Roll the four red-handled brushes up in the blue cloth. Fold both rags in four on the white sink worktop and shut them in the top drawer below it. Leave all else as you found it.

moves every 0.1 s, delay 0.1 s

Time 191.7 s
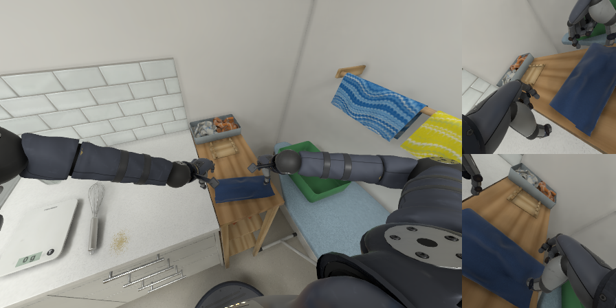C546 R534638352500600500480500598041t515508624i515585625m506544574r490540566l479539559e614574302 L478636346504599511470512405041t515492624i515415625m506456574r490460566l478461560e411541287 E480546

R509504501500499500500 L511506502496490501500e509517506
R508504501500499500500 L510506501496491501500e508518505
R506503501500499500500 L509506502496491501500e510515505
R506503501500499500500 L508506502497492501500e509513504
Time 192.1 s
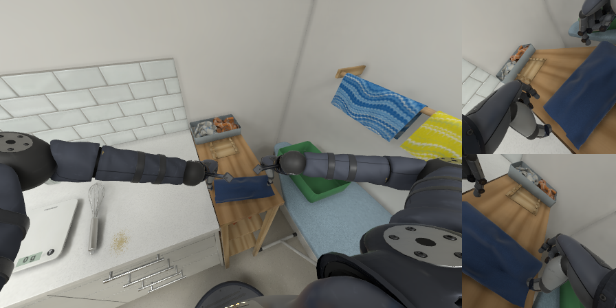C546 R537639353500600500478500598041t515508624i515585625m506544574r490540566l479539559e617572300 L482638347502600505484505401041t515492624i515415625m506456574r490460566l478461560e415547290 E480546

R507503501 L509505502497492501500e510512504
R507503501500499500500 L508504501497493501500e509512504
R504502500 L506503501498495501500e506509502
hold
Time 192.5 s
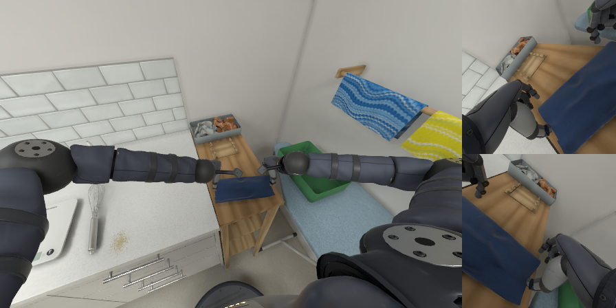C546 R540641353500600500476500597041t515508624i515585625m506544574r490540566l479539559e618571299 L486640347500600500495500400041t515492624i515415625m506456574r490460566l478461560e420553292 E480546

L500500500
hold
Rt500502500i500499500 Lt500497500i500502500
R500501500t500504500i500497500 L500500500500499499500t500494500i500505500
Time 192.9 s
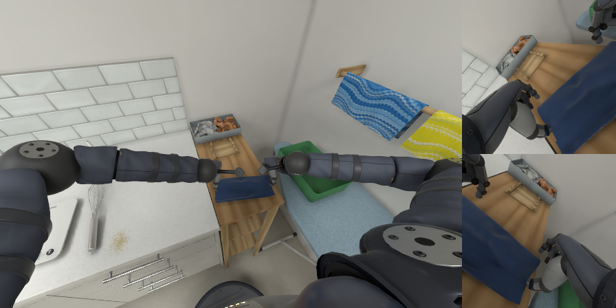C546 R540640353500600500476500597041t515509624i515585625m506544574r490540566l479539559e619570298 L486640348499600500496500400041t515492624i515415625m506456574r490460566l478461560e421553292 E480546

R500502501501501500500t500501500i500499500 L500501500500498499500t500499500i500501500e498506499
R499504501501502500500t500504500i500496500 L500502500500497500500t500499500i500501500e498511499
R498505500500502500500t500499500i500499500 L500504500500497500500i500499500e499512499
R498505500500502500500t501505500i501494500m500500499r500500499 L500505500500497500500e499511499
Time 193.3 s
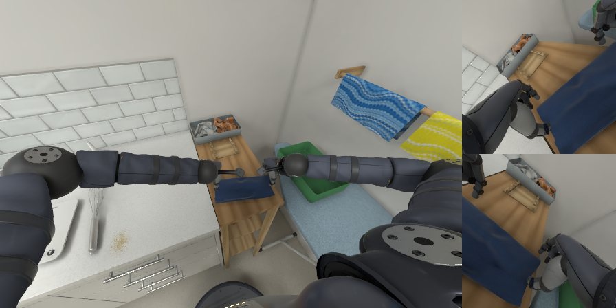C546 R540642353500600500478499598036t515512624i515582625m506544574r490540566l479539559e618571299 L486642348500600500499500400037t515489624i515418625m506456574r490460566l478461560e420556292 E480546

R498505501500503500500t500499500i500501500m501500500r500501500 L500505500500496500500
R499506501t500499500i500501500m500500501r500501500 L501506499500496500500
R499505501m500500501r500500501 L501506500
R499505500i500501500 L500506500500499500500
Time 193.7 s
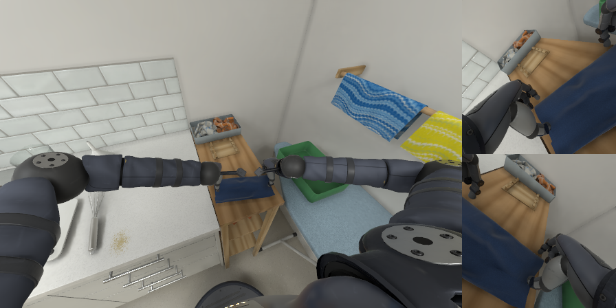C546 R539645354500600500481500598036t515512624i515582626m506544575r490541566l479539559e616573300 L486644348500600500505500400036t515488624i515417625m506456574r490460566l478461560e421561292 E480546

R499504500 L500505500
R499502500 L500503500
R499501500r500500499
hold
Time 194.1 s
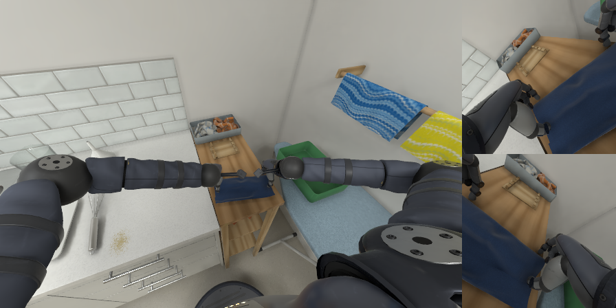C546 R539646354500600500481500598036t515511624i515582626m506544575r490540567l479539559e616574300 L486646348500600500505500400036t515488624i515417625m506456574r490460566l478461560e421562292 E480546

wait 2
R500500500 L500501500
R500502500
L500501499
L500501499
